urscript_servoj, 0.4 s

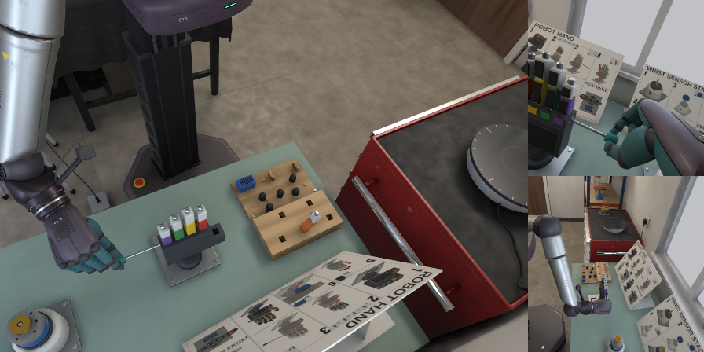R joints 54 72 -9 79 -81 -62 56, 504 -375 141, 39 30 -87, 92 -13 37, 4, tips 17 33 124, 17 58 126, 7 45 63, -10 43 56, -22 42 51. Torso joints 872. Base. Camera 816 -347 839, -39 38 -84, 57 81 11
servoj([0.9349, 1.2555, -0.1522, 1.3732, -1.4222, -1.0789, 0.9852])
rq_move(245)
set_thumb([0.017, 0.033, 0.124])
set_index([0.017, 0.058, 0.126])
set_middle([0.007, 0.045, 0.063])
set_ring([-0.010, 0.043, 0.056])
set_little([-0.022, 0.042, 0.051])
set_torso([0.872])
set_base([0.000, 0.000, 0.0000])

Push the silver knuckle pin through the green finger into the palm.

servoj([0.9223, 1.2426, -0.1434, 1.4058, -1.4071, -1.0726, 0.9524])
rq_move(255)
set_thumb([0.017, 0.049, 0.119])
set_index([0.019, 0.042, 0.120])
set_ring([-0.010, 0.043, 0.055])
